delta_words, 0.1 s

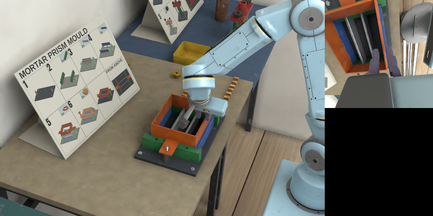R 132 967 1175, 11 94 33, 93 2 -37, 16. Camera 1893, 1 63 78, 100 -2 0

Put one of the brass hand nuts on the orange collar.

R left 19 up 25 away 22 tipaway 1 ccw 7 tipright 1 open 4
